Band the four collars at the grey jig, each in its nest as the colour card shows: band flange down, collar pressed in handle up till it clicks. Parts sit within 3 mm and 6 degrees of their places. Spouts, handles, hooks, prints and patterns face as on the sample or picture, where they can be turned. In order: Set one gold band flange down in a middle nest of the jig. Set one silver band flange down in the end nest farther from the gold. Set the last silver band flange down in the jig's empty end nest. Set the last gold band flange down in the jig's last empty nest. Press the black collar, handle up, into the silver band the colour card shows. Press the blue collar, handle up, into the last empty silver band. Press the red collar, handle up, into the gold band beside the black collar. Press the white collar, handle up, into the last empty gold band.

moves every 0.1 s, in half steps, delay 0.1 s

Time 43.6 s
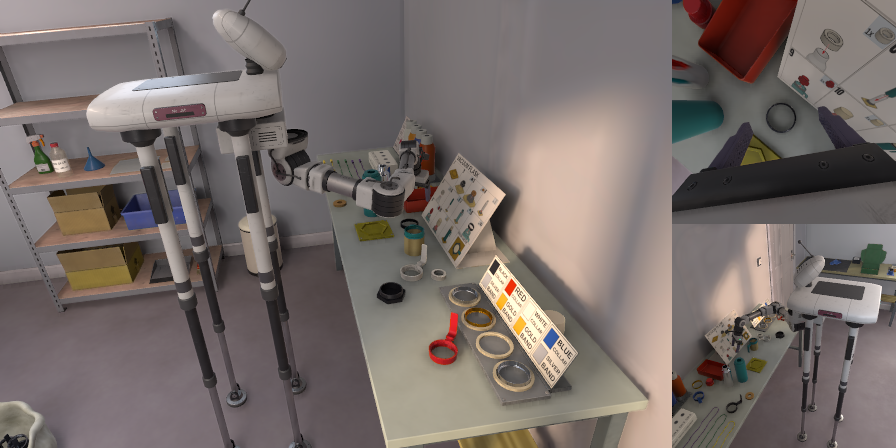C527 R567685659515593532586504449092e535636556

R525500622507494495500e545502601
R529500621507494495500e537506600
R533502621507494493500e529506601
R535504619507494493500e523502606
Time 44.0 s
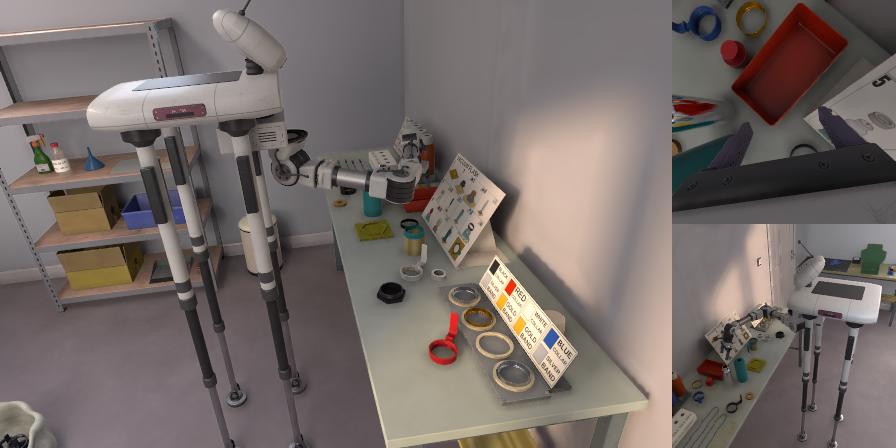C527 R573685685516591538589504454092e543636578

R537506618507494493500e515504605
R541510618507494493500e508506608
R543514618507494493500e502502613
R543520616505494495500
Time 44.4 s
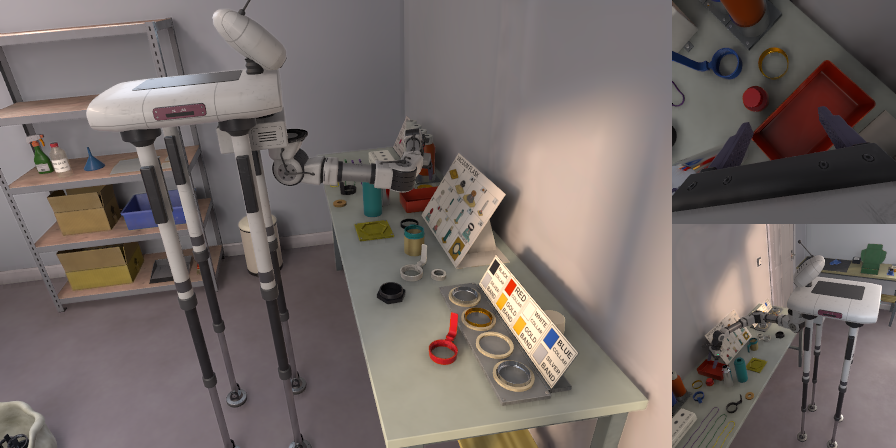C527 R580687712518589542591502458092e545637603

R542526610505496495500
R538538596505498495500
R532546577
R522544548
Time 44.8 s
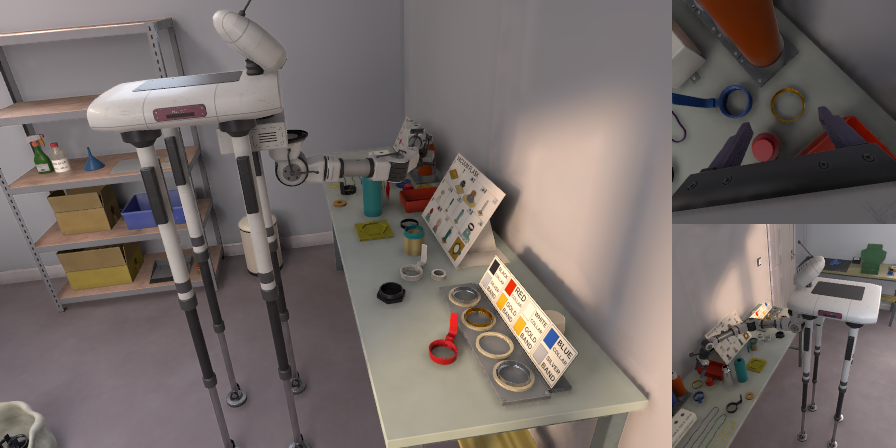C527 R588694734519587546592501461092e540641627

R515538520e484510532
R511522505e493502511
R504508499
hold
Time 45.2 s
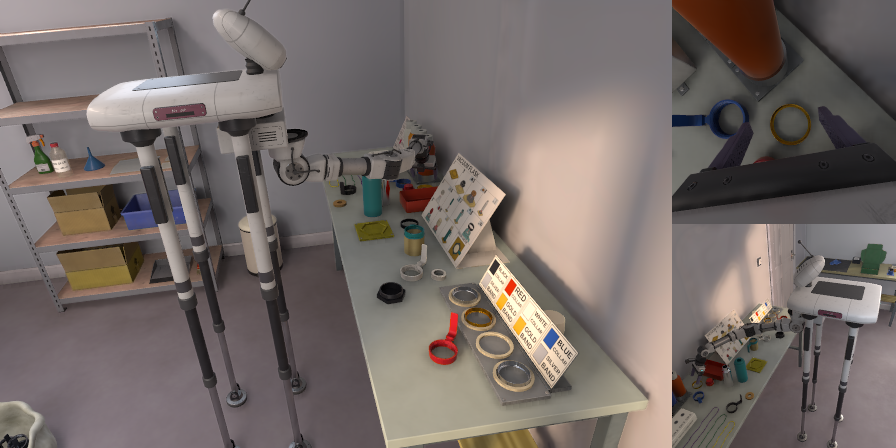C527 R590701739519587546592500461092e538642632

hold
R502500498500498500500
hold
R502508500
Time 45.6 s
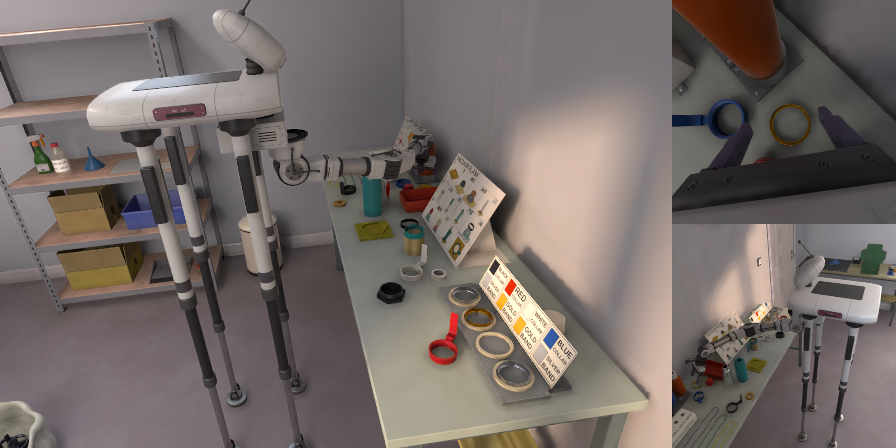C527 R590701739519587546592500462092e538642632

R504522499
R504534498
R504540498
R502538500
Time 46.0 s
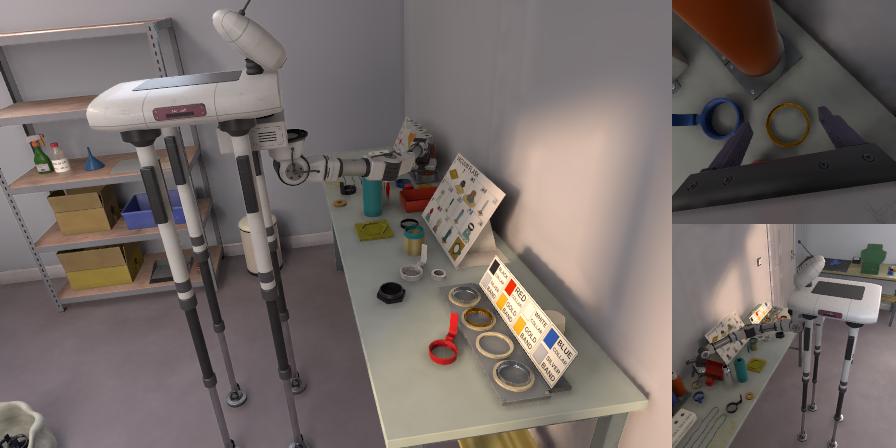C527 R591706738519587546592500462092e537645633

R500534500
R500526500
R502516500
R500508500
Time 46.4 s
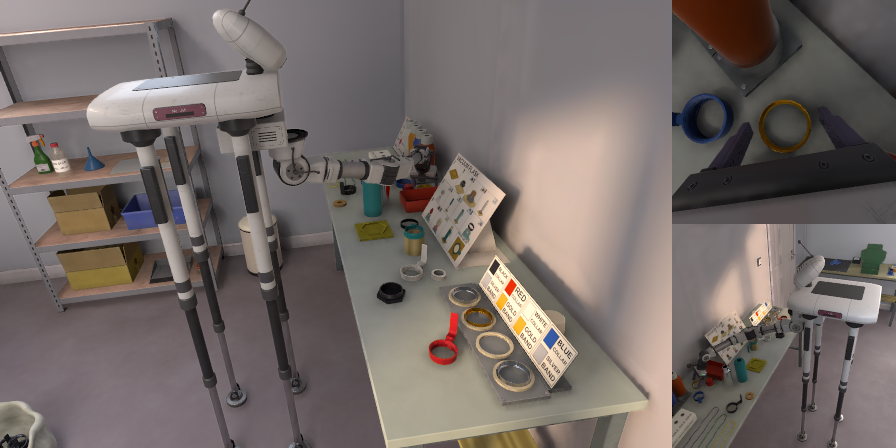C527 R591713738519587546592500462092e535648634

hold
R500502500500500500480
hold
hold
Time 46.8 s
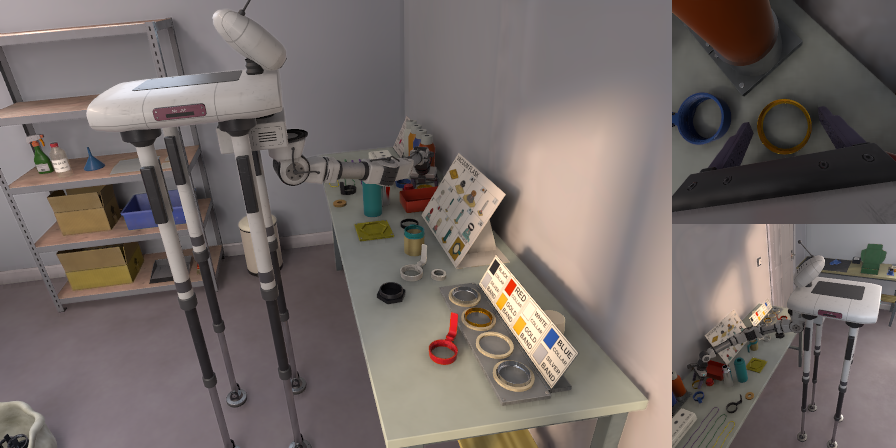C527 R591714738519587546592500462092e535648634

hold
hold
hold
hold
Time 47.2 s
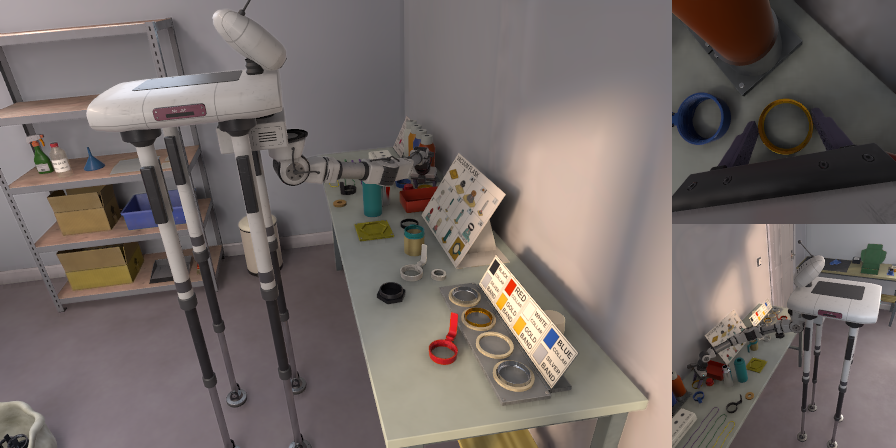C527 R591714738519587546592500462075e535648634

hold
R500482500
R500460498
R497434490500502500500e521466473
R494414481e527458460
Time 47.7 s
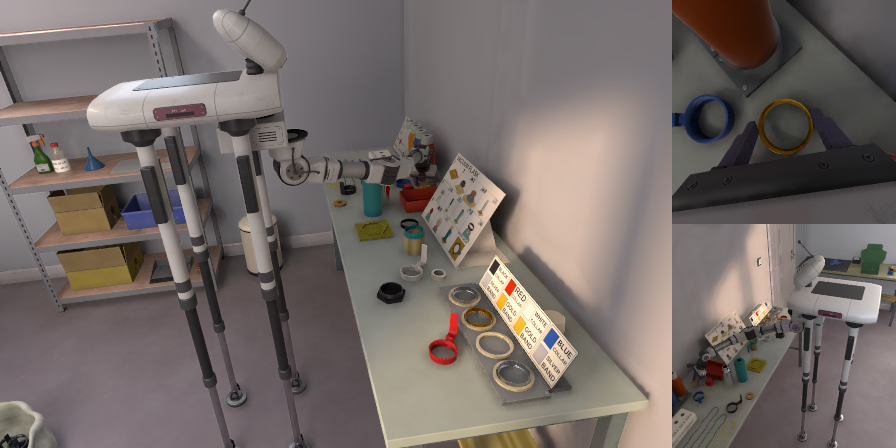C527 R591708738519587546592500461075e537645631

R489404459498504500500e531458440
R484404438498506502500e532458419
R479416416498510502500e530460401
R473430401496512502500e523466396
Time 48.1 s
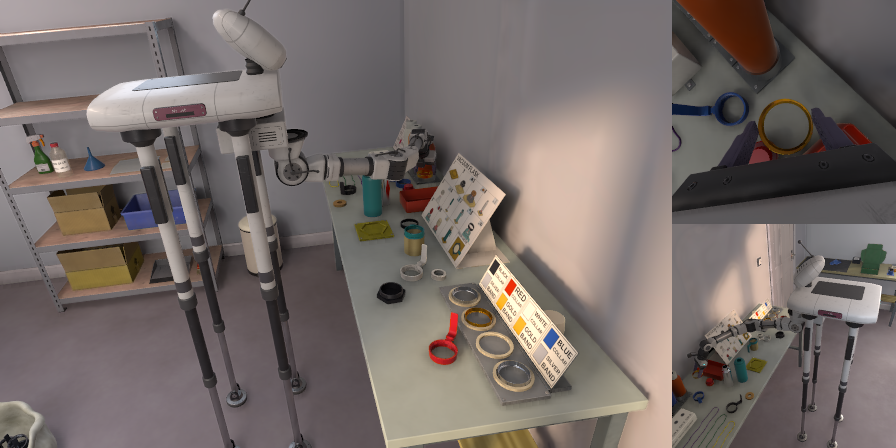C527 R589688728521587545591500458075e544635614

R472446391497514504500e512476392
R472460387497516504500e504484387
R471470383496516502500e496486388
R471478379496516502500e490488390
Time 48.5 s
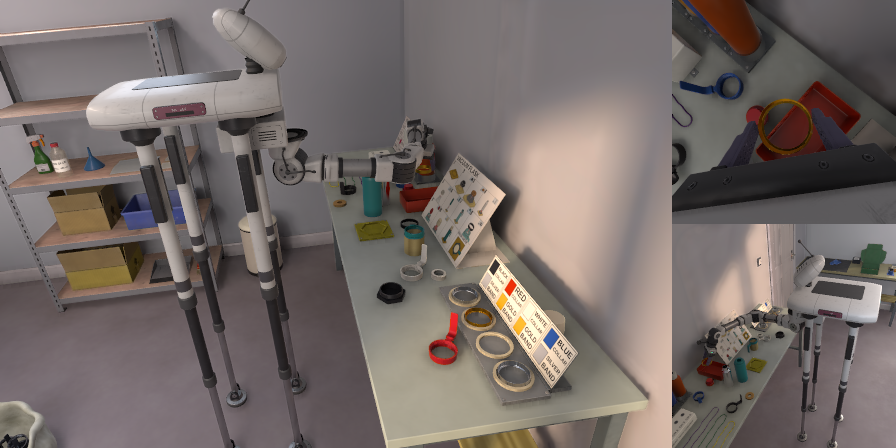C527 R582676704524588540585501448075e546631590

R472484377497516504500e482492391
R474490376497516504500e472498391
R476492376498516502500e464500392
R476496376496516502500e456502393
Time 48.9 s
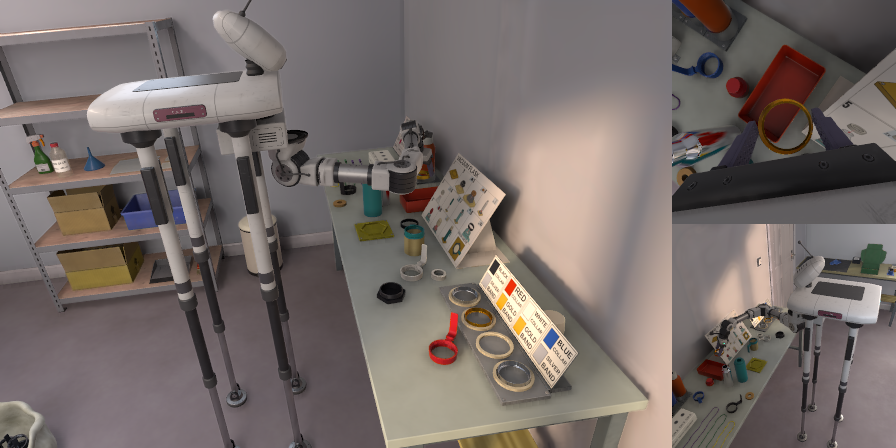C527 R577673677527589536578501438075e540630565

R478500376496516502500e451504399
R482500375498516502500e441504399
R482502373498516502500e431504398
R484500373498516502500e426500409
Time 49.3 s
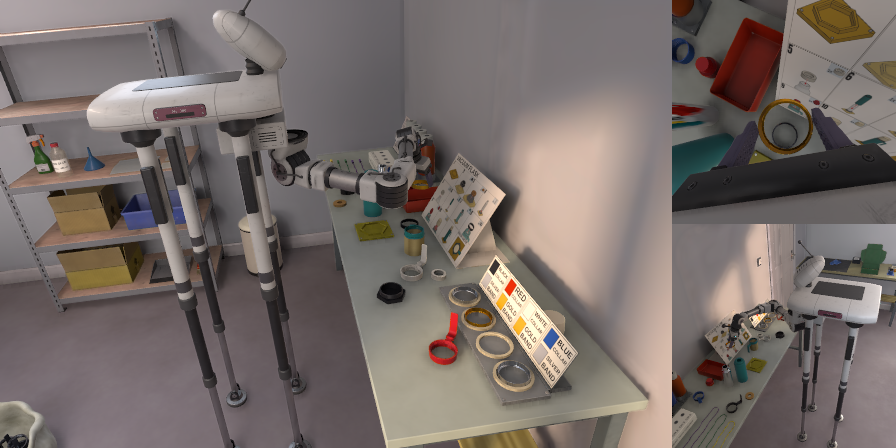C527 R572672650531590531570501429075e527631543

R488504374498516502500e418504412
R492502374498518500500
R492500374498518500500
R494500374498516500500e403506434
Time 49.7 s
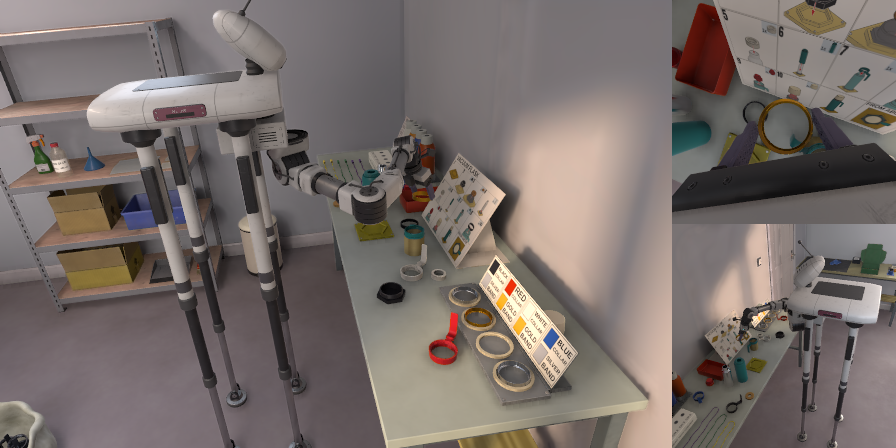C527 R570672623534590526560500420075e508633525

R498502375498516500500e404504444
R502502375498516500500e407502453
R504500374498516500500e410502461
R506500374500516500500e416502470
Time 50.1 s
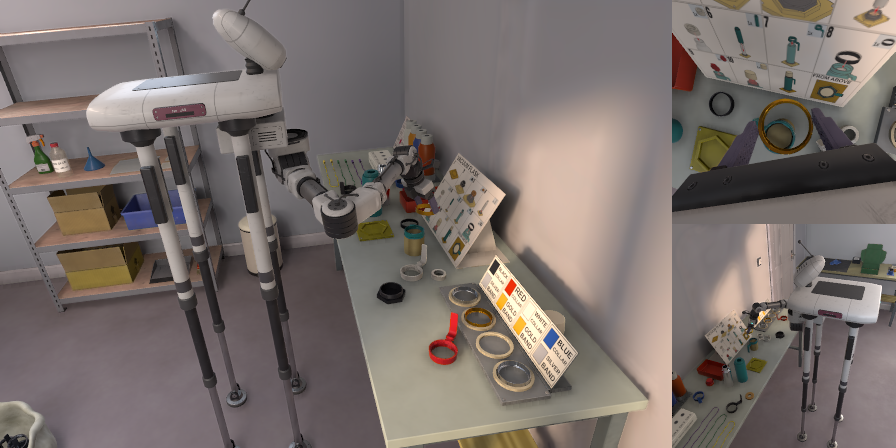C527 R569673595537591521550500413075e487633514

R508500374500518500500
R510500376500518500500
R514500375500516498500e438504488
R516500375498516498500e448500490
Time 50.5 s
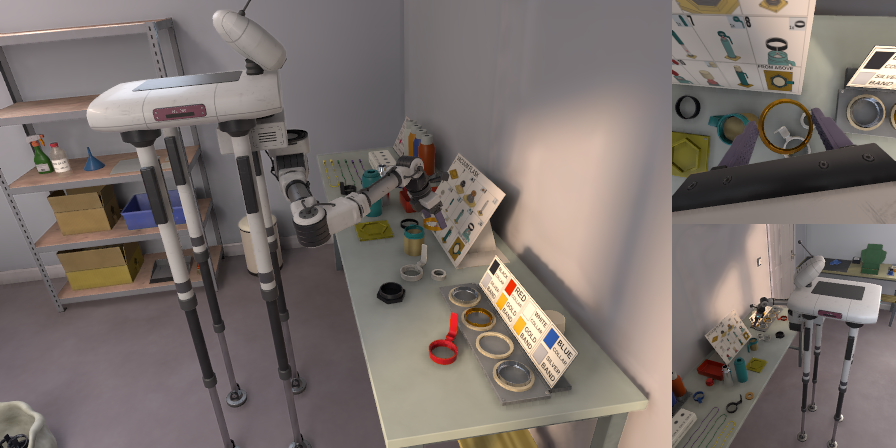C527 R572673567540590517539500408075e471635510

R519498377498516498500e463500495
R521500378500516498500e473502497
R523502376499518496500e480504499
R525504376499518496500e488504500
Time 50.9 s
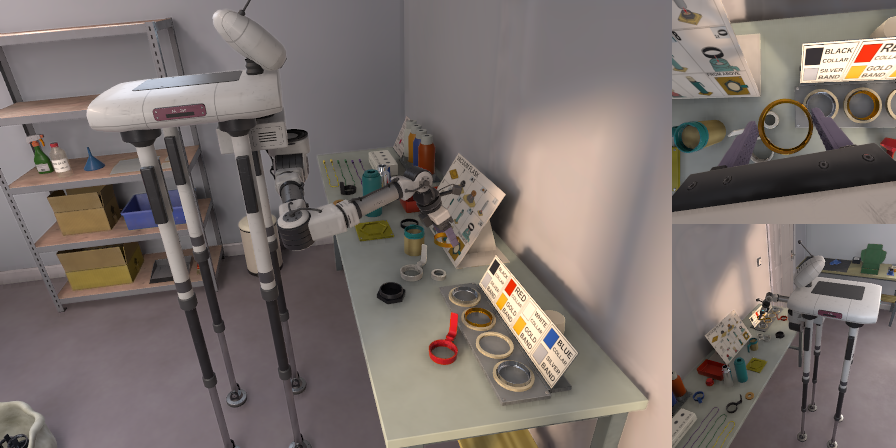C527 R576673540543590511527499404075e465636509

R527508378501516496500e498504500
R529512379501516496500e506506501
R529518379499516496500e514506502
R529524381499516496500e523506503
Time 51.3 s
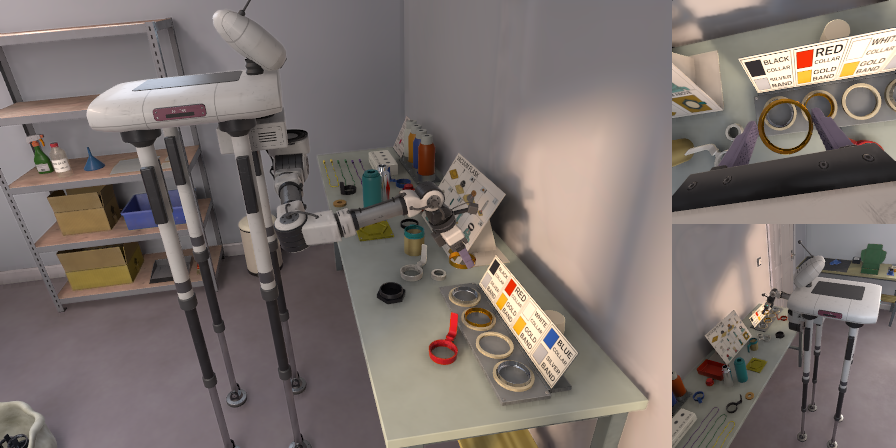C527 R582675513546589507515500401075e466637509

R532532383501516496500e531512506
R532540387501516496500e539516509
R531556395499514496500e542522513
R527570408499510496500e550526514
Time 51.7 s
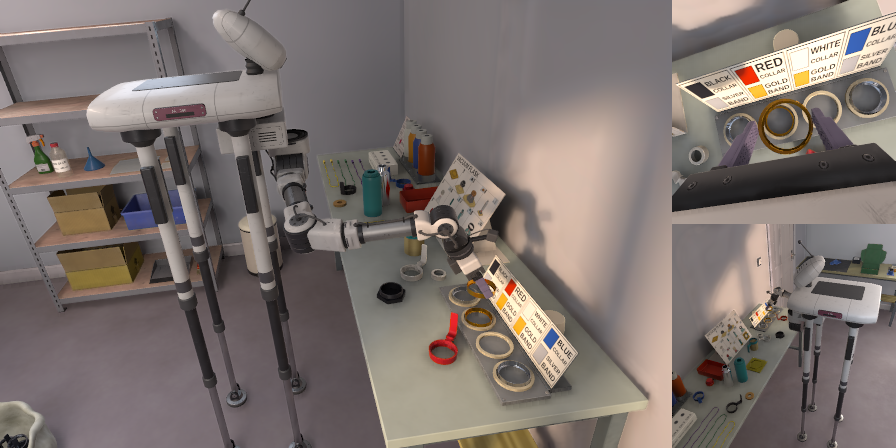C527 R588683487549587502504500400075e474640511

R521580429500506498500e547532518
R514582452e538530517
R509570477
R505548493
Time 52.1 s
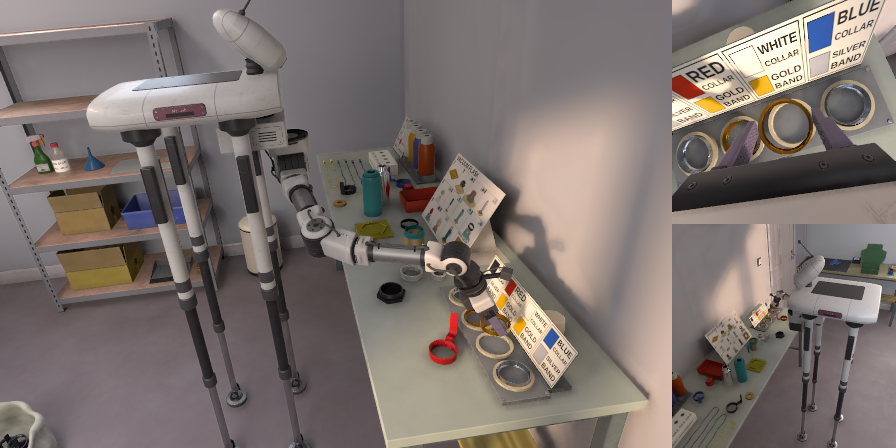C527 R591700474549587501500501400075e482646515

R504524499
hold
hold
R500500500500502500500
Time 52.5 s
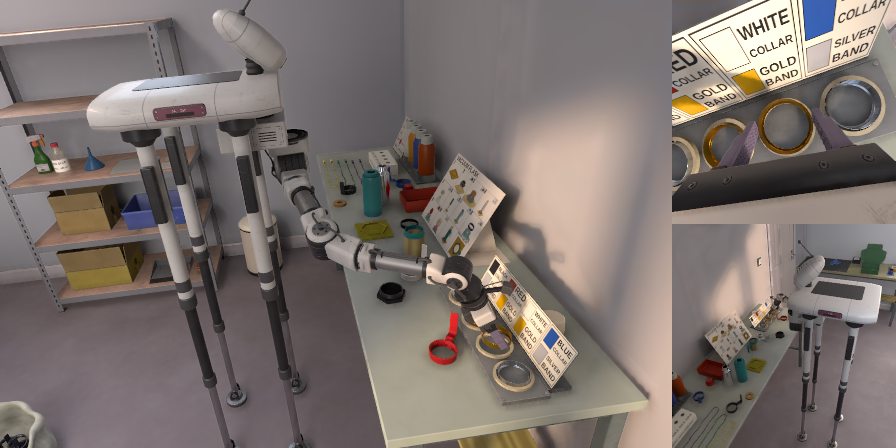C527 R592705473550587500500500400075e483648515

hold
hold
R498506502
R497514504
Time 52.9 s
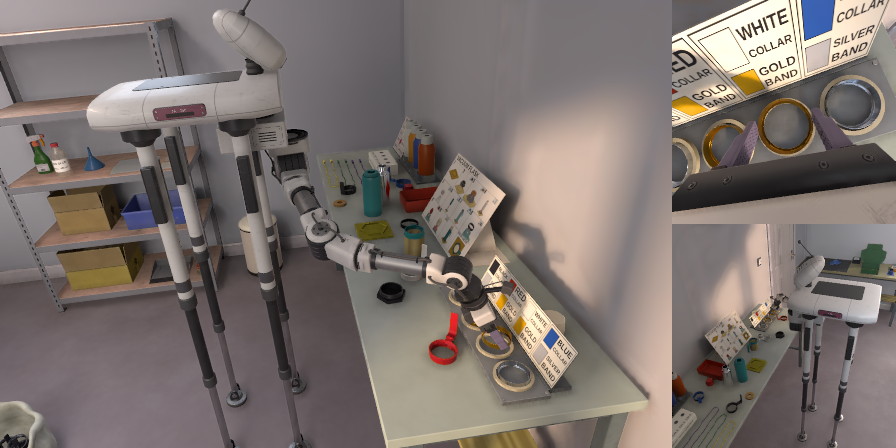C527 R592705473550587500499500400075e483648515

R497518504
R498518502
R500518500
R500516500
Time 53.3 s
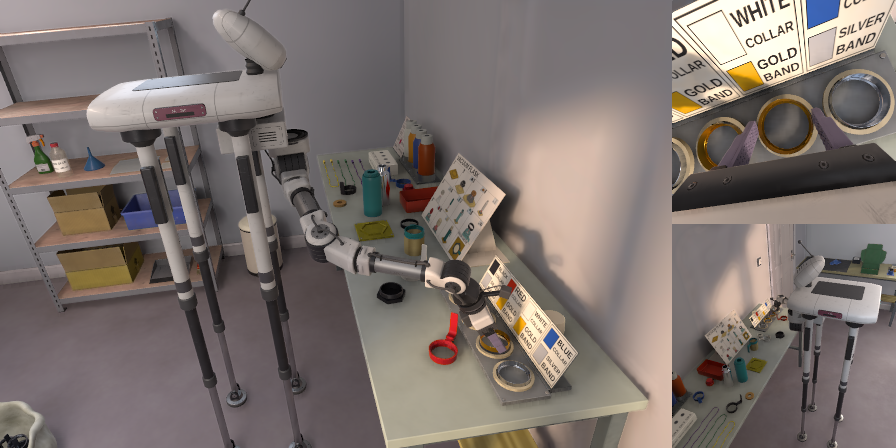C527 R591709474550587500499500400075e482650516

R500510500
R500506500500500500510
hold
hold
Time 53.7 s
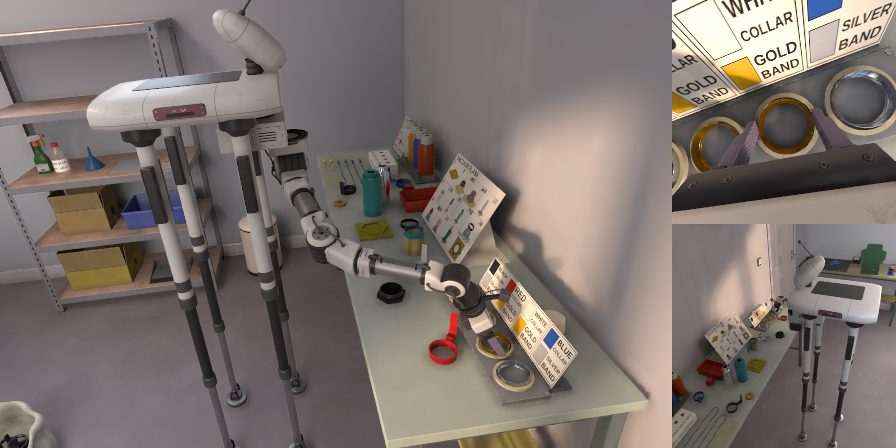C527 R591711474550587500499500400077e483651516

R500502500
hold
hold
R500486500
R500464500500500500505
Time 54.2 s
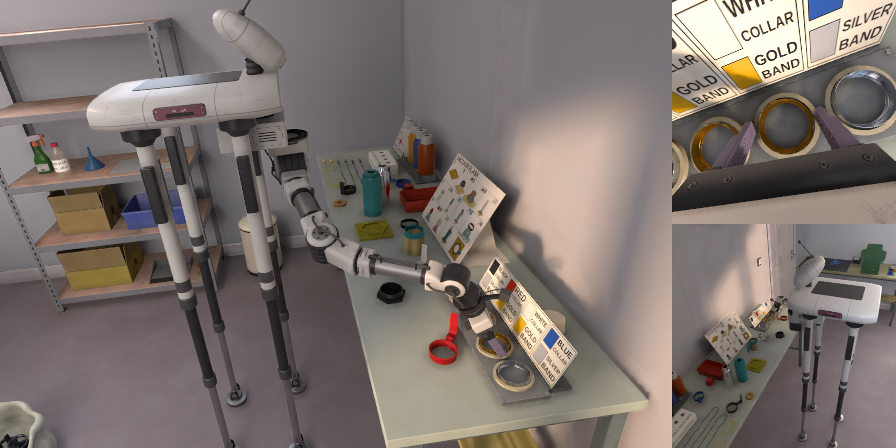C527 R591711474549587500499500400085e483651516

R499436504e488466485
R495418511500498500500
R491400523498496502500
R489394538496494502500e473450481
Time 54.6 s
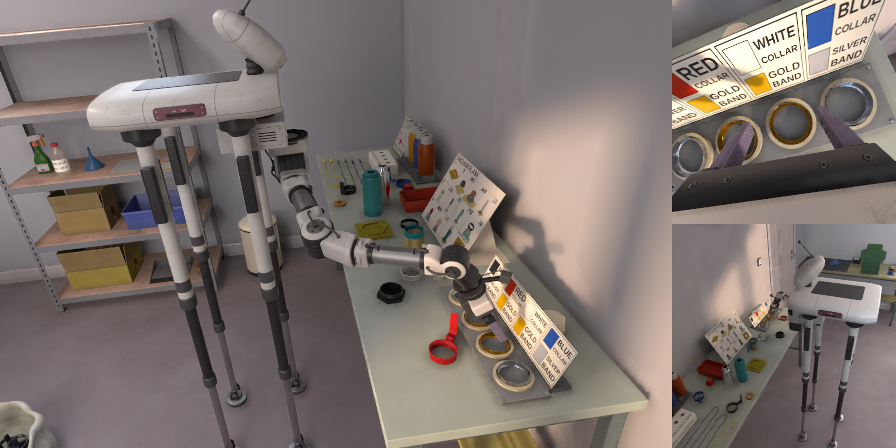C527 R590693476549587500500499400090e479643513

R481400555496494502500e462454483
R475410572497492504500e462456485
R472424584495488507500e462460489
R470438595495488507500e471468492
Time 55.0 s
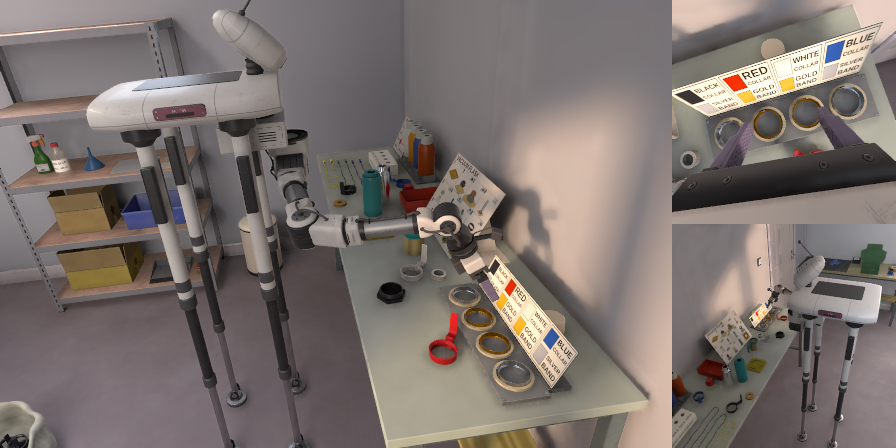C527 R585672491547588499507496400090e470633509

R467450603495488507500e471472494
R463460609495486507500e475476495
R464470611495486509500e479478497
R464478611495486507500e486478498
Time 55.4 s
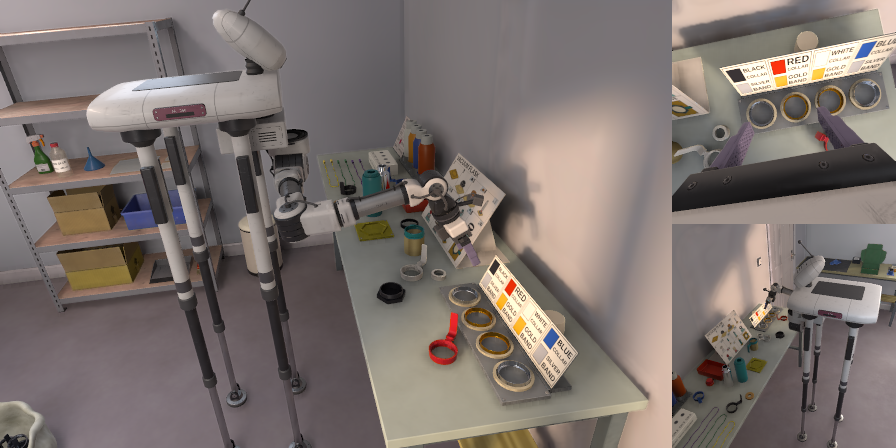C527 R578663514542591499516492402090e464627508

R462486614495486507500e492482499
R462490616495486509500e504480499
R464494615495486509500e512482500
R464498617497486506500e516480502
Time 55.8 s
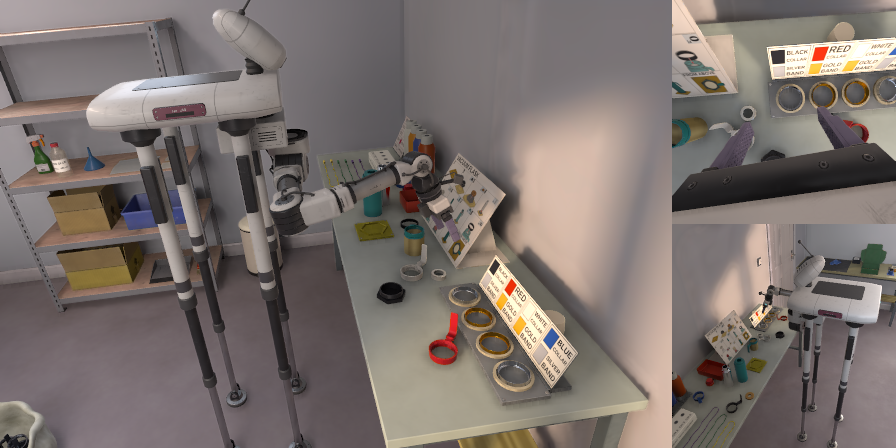C527 R569660539538593499526488404090e464623508

R462500618497486506500e525482503
R462502616497486508500e537482505
R464502615497486506500e545480508
R462502616497486506500e554480511
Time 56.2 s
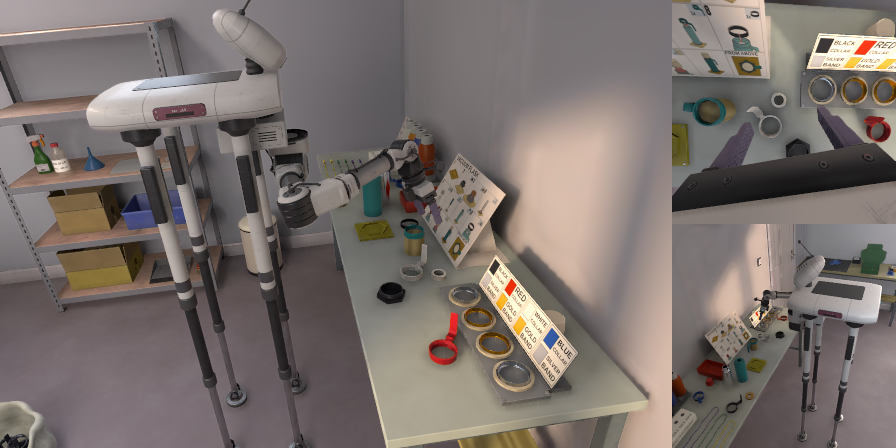C527 R561660564534594500537487408090e471618509

R462502614497484506500e563478516
R464500613497486506500e573472523
R462502614497486506500e583472532
R462500614497486506500e590472539
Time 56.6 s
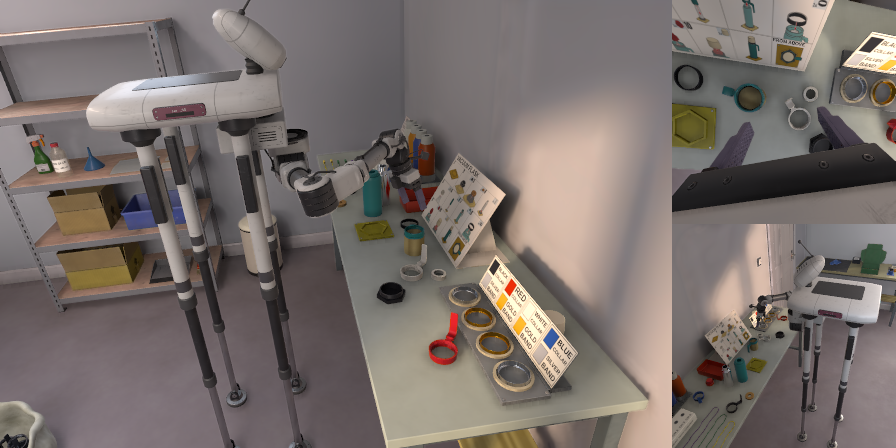C527 R553660589529596500547485413090e487613514

R464500613497486506500e597474548
R464500613497486506500e603474562
R462502616497486508500e604474572
R462500616497486506500e601472582
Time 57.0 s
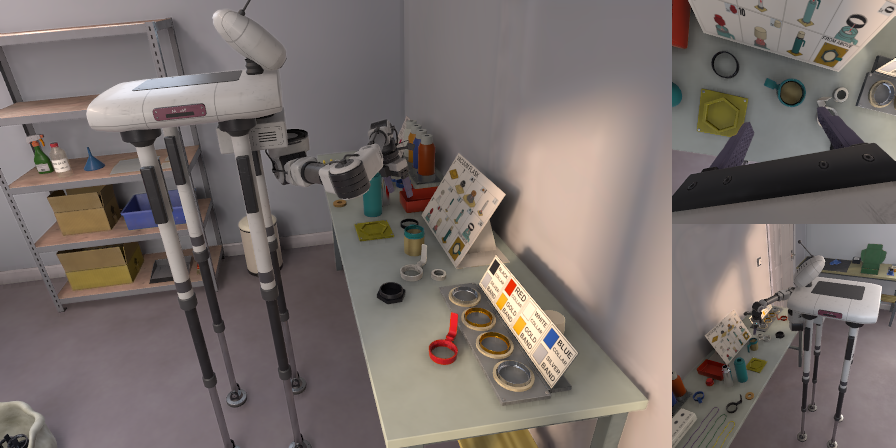C527 R545660615524597500556486419090e509606527

R464500613499486506500e594476593
R464500613499486506500e587478600
R462500614499484506500
R462500616499484506500
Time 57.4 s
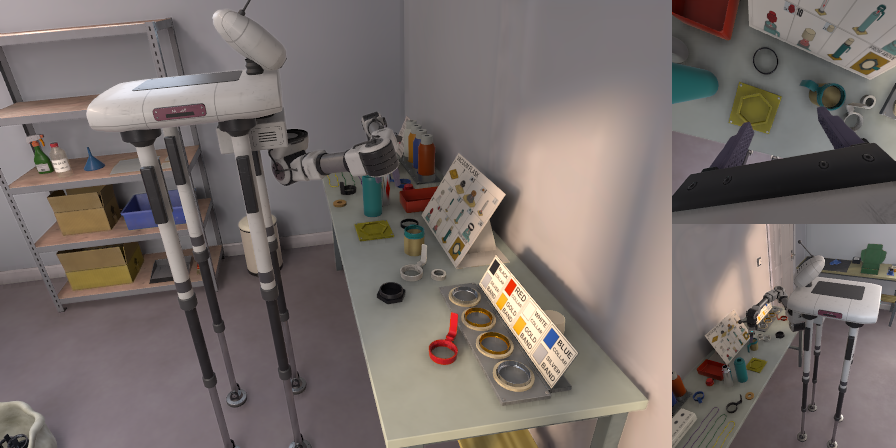C527 R536660640520598500566487426090e529601549

R462500616499486508500
R464500613499486508500e550490625
R462500614499486506500e540492626
R462498614499486506500e530496625
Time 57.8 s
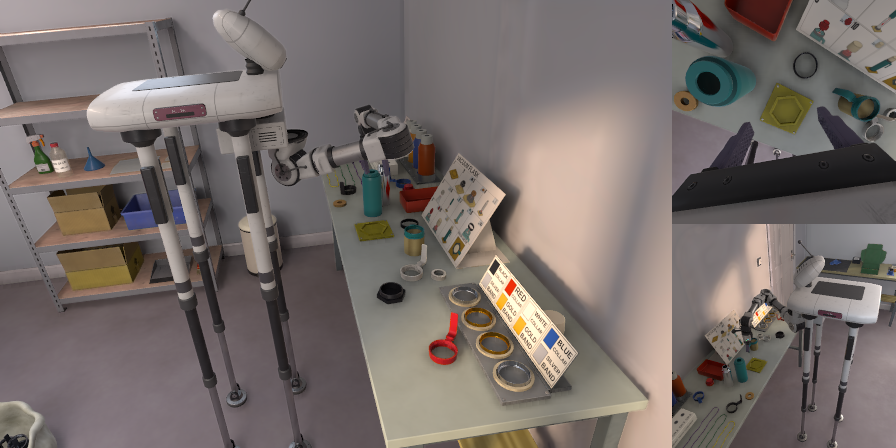C527 R528660665515599500574489433090e540599577

R462500616499486506500e522504624
R462502616501484506500e511506622
R462504614501484506500e503508617
R464504613501486506500e494512616
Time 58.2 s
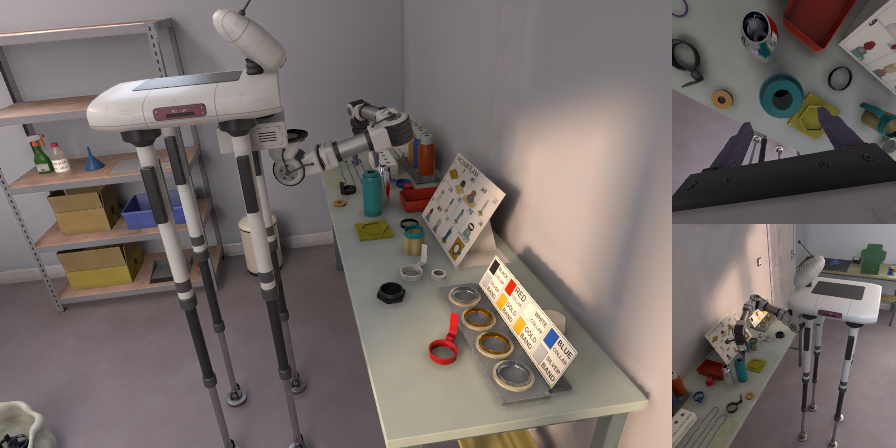C527 R519661690510600500581492442090e543600604

R464510613501486506500e487516617
R462514614501486506500e480520611
R464520613501486506500e472524610
R466526613501486506500e467528603
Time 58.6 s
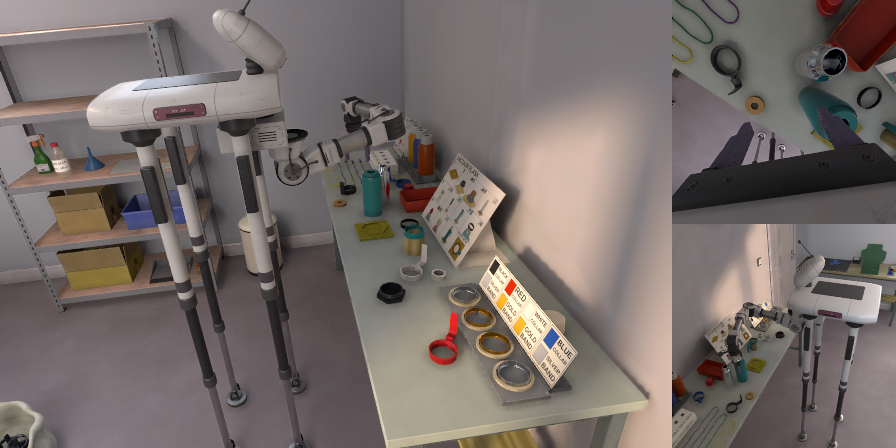C527 R511664715505600500587495451090e538604630

R465536609501486506500e460532600
R467544605501488506500e455538594
R470560597502490504500e454544584
R475574586502492504500e453550576
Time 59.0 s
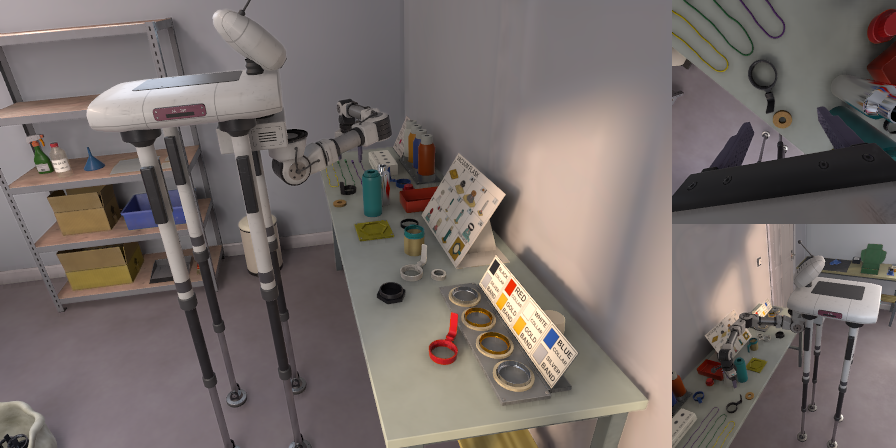C527 R503674737501600499591499459090e528612651

R484582565e462548553
R491582541502498500500
R497566521
R501546508
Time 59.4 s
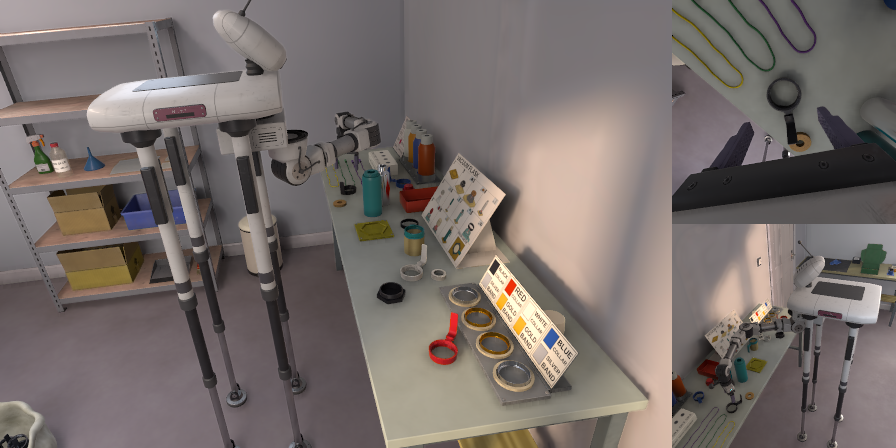C527 R500690747500600500592500461090e522622660

R502522502
hold
R502500500
R500500500
R500504500
